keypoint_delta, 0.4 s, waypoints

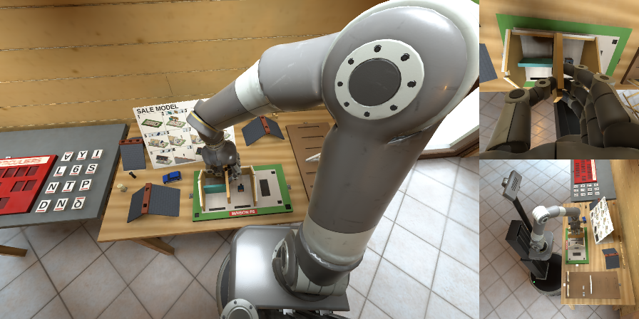R -50 633 360, 13 99 0, 99 -12 12, 4, tips 0 -16 176, 30 12 178, 0 11 178, -30 11 178. Base. Head 1 57. Camera 811, 0 83 55, 100 0 0

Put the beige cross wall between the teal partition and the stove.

R500506499504499503496501501t500527486i500486494m500486494r500485493 B501500500
